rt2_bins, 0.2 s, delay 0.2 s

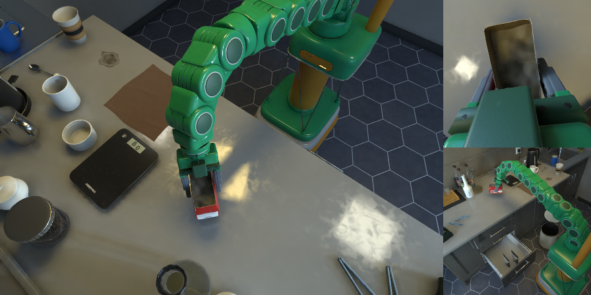R 953 98 977, 27 33 -90, 77 -64 -1, 69. Camera 1120 304 1674, -37 -31 -88, -63 78 -1

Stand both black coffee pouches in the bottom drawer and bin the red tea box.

0 128 128 129 127 128 128 84
